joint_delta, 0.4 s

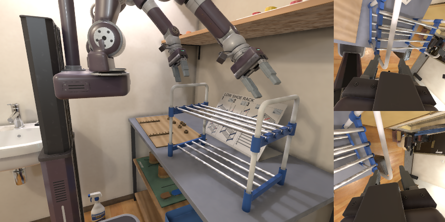R joints 18 8 63 61 -63 46 18, 474 -469 379, 9 -70 -70, 14 -69 71, 56. L joints -27 10 33 95 44 33 2, 400 -82 385, 5 -46 -89, 16 -87 46, 56. Torso joints 893. Base. Camera -12 -841 446, 39 88 -26, 92 -40 2

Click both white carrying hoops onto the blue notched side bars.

R573280578658462449485509 L397359510636498458592509 T504 B500500500
